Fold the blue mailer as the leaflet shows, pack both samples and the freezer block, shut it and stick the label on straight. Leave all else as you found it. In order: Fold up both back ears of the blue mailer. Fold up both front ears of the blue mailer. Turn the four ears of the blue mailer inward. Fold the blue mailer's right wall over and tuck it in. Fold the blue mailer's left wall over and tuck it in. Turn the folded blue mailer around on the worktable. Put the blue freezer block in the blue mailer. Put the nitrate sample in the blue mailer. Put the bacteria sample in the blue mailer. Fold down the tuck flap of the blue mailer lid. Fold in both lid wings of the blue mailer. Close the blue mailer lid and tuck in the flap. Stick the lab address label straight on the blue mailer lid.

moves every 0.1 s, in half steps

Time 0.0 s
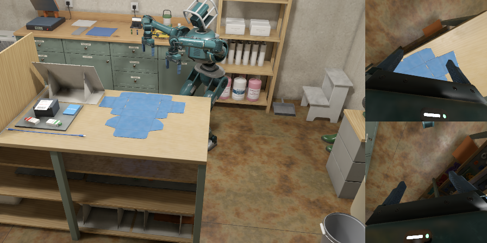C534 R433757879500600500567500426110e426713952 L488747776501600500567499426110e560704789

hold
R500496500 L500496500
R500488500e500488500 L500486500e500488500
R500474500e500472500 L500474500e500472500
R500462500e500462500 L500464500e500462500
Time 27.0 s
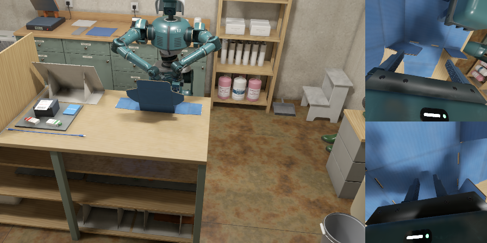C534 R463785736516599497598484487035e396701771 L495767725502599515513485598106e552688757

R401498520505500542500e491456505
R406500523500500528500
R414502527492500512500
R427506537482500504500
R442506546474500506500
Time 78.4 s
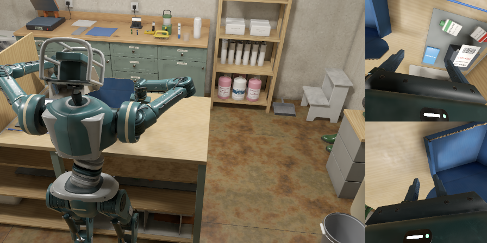C534 R445757651486597521402484509035e506683597 L330744679502599513401501513105e285681610

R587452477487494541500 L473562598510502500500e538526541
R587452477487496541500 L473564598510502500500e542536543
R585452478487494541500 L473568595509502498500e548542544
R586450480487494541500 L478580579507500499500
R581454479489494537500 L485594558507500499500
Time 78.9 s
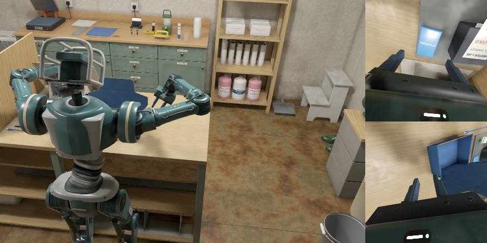C534 R469743645448585509415448508035e523691572 L324764702503598519401500514105e297691622

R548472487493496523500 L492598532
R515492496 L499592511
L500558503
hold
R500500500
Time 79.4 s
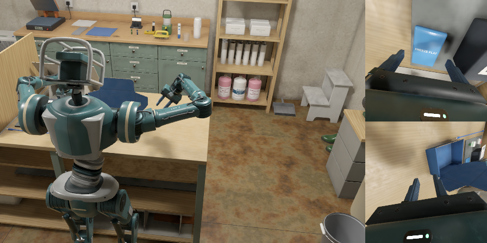C534 R473741643443582506419442508035e524693568 L323779705503598520401500515105e302702625

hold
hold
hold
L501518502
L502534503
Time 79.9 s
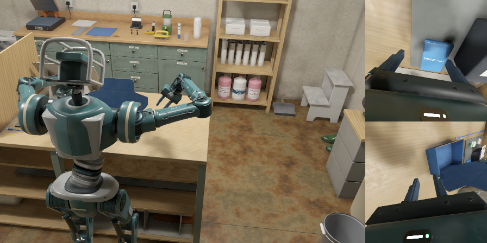C534 R473741643443582506419443508035e524693568 L323782705503598521401500515105e302703625

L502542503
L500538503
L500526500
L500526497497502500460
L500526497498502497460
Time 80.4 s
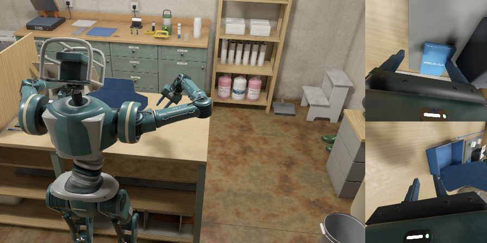C534 R473741643443582506419442508035e524693568 L322785706500598522401497515100e305706626

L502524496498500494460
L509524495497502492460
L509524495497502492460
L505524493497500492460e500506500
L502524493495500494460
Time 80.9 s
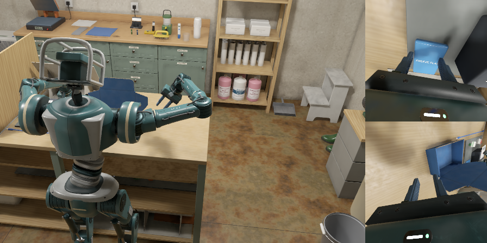C534 R473741643443582506419443508035e524693568 L322785707501597522401497515057e305706626

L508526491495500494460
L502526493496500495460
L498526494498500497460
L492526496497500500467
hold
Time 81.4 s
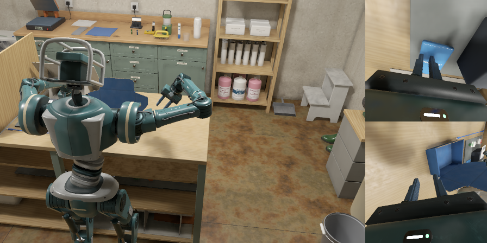C534 R473741643443582506419442508035e524693568 L324785706502598522401499515011e305706627

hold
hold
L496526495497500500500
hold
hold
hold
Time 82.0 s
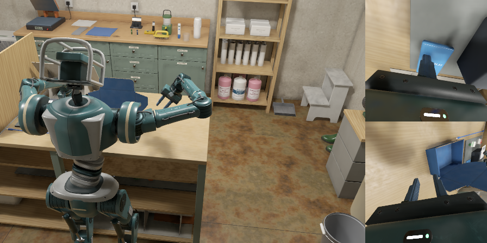C534 R473741643443582506419442508035e524693568 L324785706503598522401500515000e305706626

L496514495497500500540
L496506495497500500540
L494502499497500502540
L491502505498502501540
L492502509500502500540
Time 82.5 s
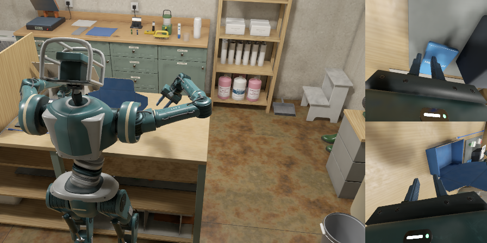C534 R473741643443582506419443508035e524693568 L322785707503598521401500515029e305706627

L490502510500500500540
L493502511497500500540
L493502511497500500540
L492502512500500500539
L490502510
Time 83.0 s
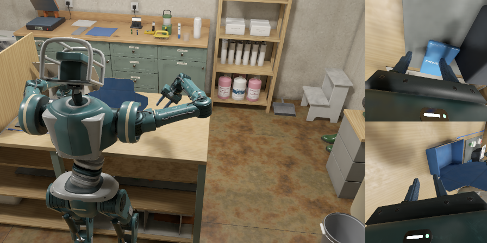C534 R473741643443582506419443508035e524693568 L320784710503598520401500516074e309708628

L490502510500502500500
L493502511
L495502507
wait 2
L500506500
L502508499
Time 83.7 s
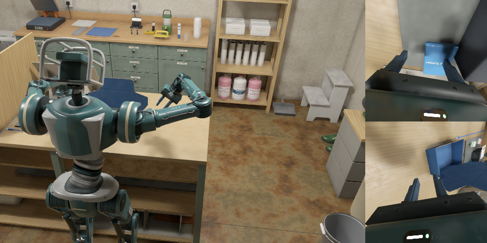C534 R473741643443582506419443508035e524693568 L319784711503598519401500516090e312710629

L510508490
L518508478
L523506471
L525506470
L526506472
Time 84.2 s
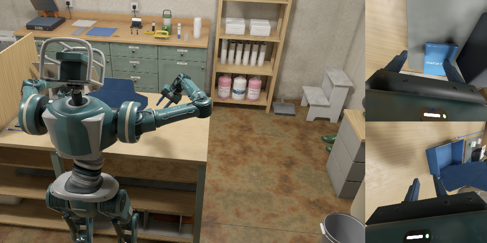C534 R473741643443582506419442508035e524693568 L323785706502598520401499516091e305706627

L526506472
L523506471e484482492
L522504473e488482494
L516498482e491488495
L508488494e493496498
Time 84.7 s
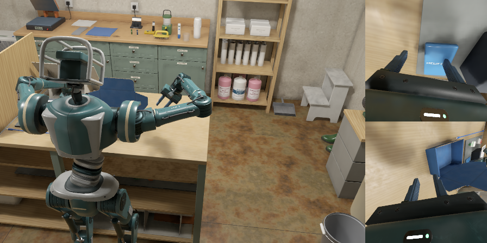C534 R473741643443582506419443508035e524692568 L328785700503598520401499516091e301702625

L502480499e494492499
L498478501499498498510
L485488510500494500500
L471500521500488500500
L467504526502486499500
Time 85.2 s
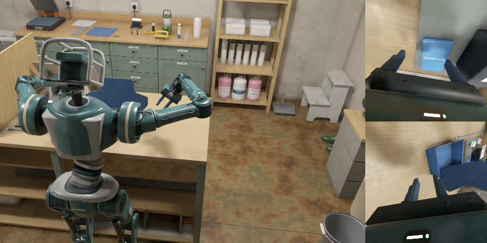C534 R473741643443582506419443508035e524693568 L325781702502598519401500511100e301701625

L469502525503488500500
L481500515
L494500505500498500500
hold
hold
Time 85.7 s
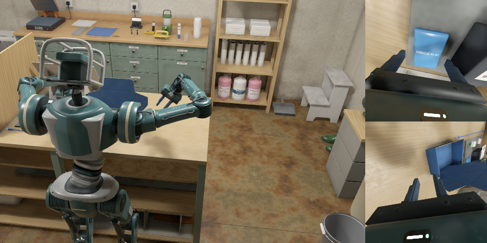C534 R473741643443582506419443508035e524693568 L321781706501598520400500506100e303703626

L492512503501490502497
L488524507501482502500
L492532506502488499500
L497530502
L500518500500500500500
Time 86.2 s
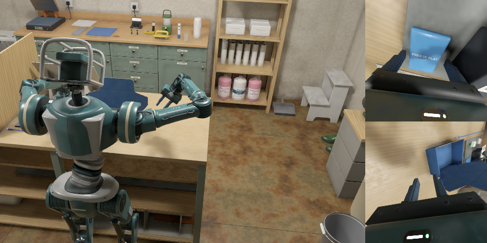C534 R473741644443582506419443508035e524693568 L319787707500598521400500497097e305707626

hold
L500502500
L500502500500500500460
L500502500500500500460
L500502500500500500460
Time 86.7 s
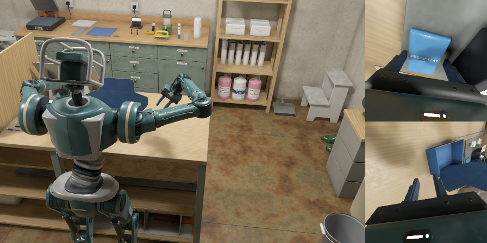C534 R473741643443582506419443508035e524693568 L319788707499598521400499497087e305707627

L503500500499500498460
L503502500499500498460
L500502500500500500490
L500502500500500500490
L500502500500500500490
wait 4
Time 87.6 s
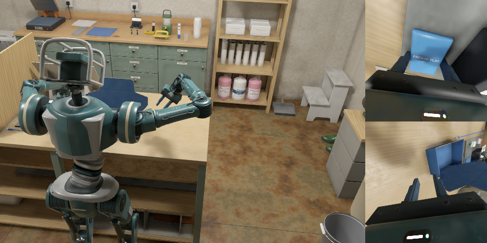C534 R473741643443582506419443508035e524693568 L319788707499598521400499497074e305708627

L500452500
L500402500e474440490
L502378496e474426487
L508392484
L527430453499502498500
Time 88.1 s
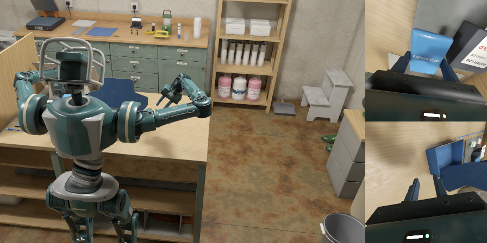C534 R473741643443582506419443508035e524693568 L320766705499598521400499497074e299694624

L545466421
L554488404500504500500
L556496400e464472467
L556500400
L556502400497502500500
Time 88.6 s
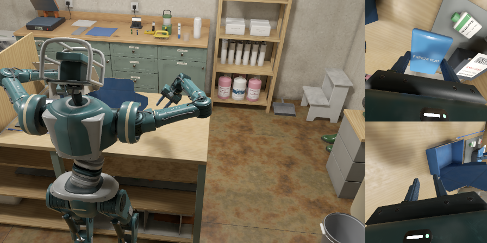C534 R473741643443582506419443508035e524693568 L334761680499598522400500500074e287686614

L556502400497504500500
L560500402499504498500
L569500407499504498500e507484502
L578500418500504500500e528478519
L593500437500504500500
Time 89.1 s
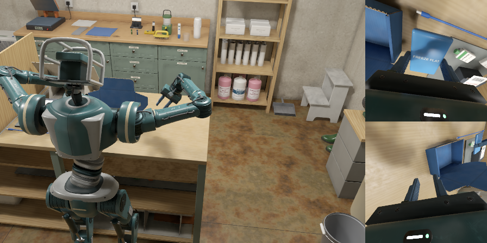C534 R473741643443582506419443508035e524693568 L352761654500598522400500503074e288682613

L603502456497504500500
L610502481497504500500
L615500500499504498500e602494552
L616500510502504499500e606494544
L613498517502504499500
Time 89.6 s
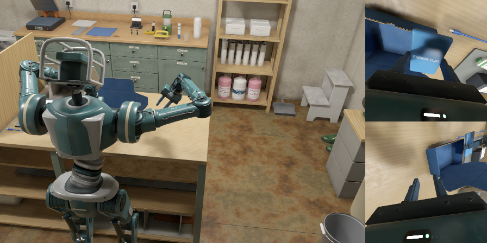C534 R473741643443582506419443508035e524693568 L382761650501598521400499507074e313680627

L613498520499504498500
L610502523499504498500
L597524520502504499500e595524514
L578542515
L543530509502502499500
